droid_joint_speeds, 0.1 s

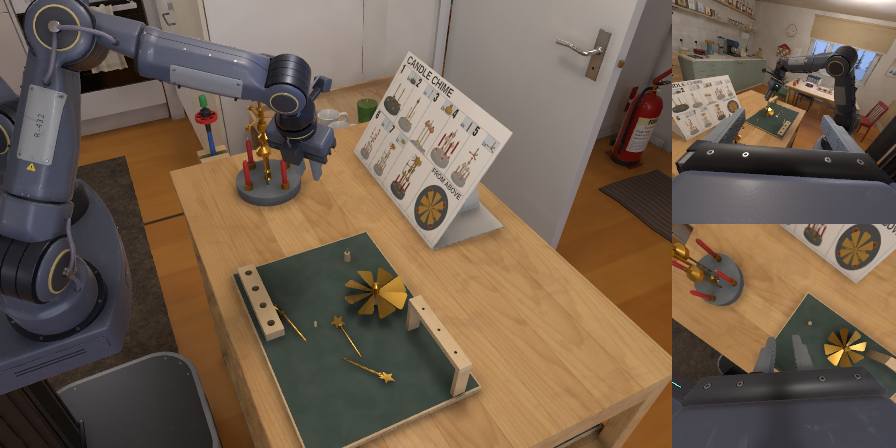R joints -53 52 -80 87 -128 -70 -70, 540 -174 244, 22 25 -94, 63 -77 -6, 24. L joints -39 -32 -65 102 38 92 92, 282 293 459, 35 -93 -9, -92 -36 12, 110. Torso joints 576. Base. Camera 245 -930 827, 31 68 -66, 90 -43 -1

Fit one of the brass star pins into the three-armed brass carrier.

[0.39, 0.29, -0.24, 0.07, 0.01, 0.11, 0.78, 0.79, 0.00, 0.00, 0.00, 0.00, 0.00, 0.00, 0.00, 0.00, 0.000, 0.000, 0.000, 0.00]
